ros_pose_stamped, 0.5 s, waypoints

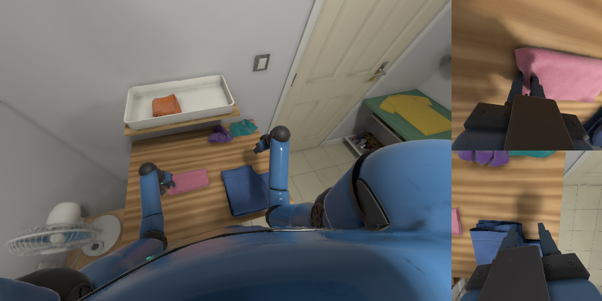R 491 -317 943, 33 6 -94, 18 -98 0, 47. L 484 213 776, 0 -17 -98, 1 -98 17, 20. Base. Camera 98 -18 1629, 53 -14 -84, -26 -97 0
right_pose: {position: {x: 0.4905, y: -0.3166, z: 0.9433}, orientation: {x: -0.981, y: -0.088, z: -0.172, w: 0.015}}
right_gripper: {position: 0.0466}
left_pose: {position: {x: 0.4842, y: 0.2132, z: 0.7760}, orientation: {x: 0.996, y: 0.003, z: 0.000, w: 0.087}}
left_gripper: {position: 0.0203}
base: {forward: 0.0000, left: 0.0000, turn_left: 0.000}

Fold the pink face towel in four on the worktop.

right_pose: {position: {x: 0.4909, y: -0.3165, z: 0.9431}, orientation: {x: -0.981, y: -0.088, z: -0.171, w: 0.015}}
left_pose: {position: {x: 0.4835, y: 0.2083, z: 0.7739}, orientation: {x: 0.996, y: 0.003, z: 0.001, w: 0.088}}
left_gripper: {position: 0.0105}
base: {forward: 0.0000, left: 0.0002, turn_left: 0.000}
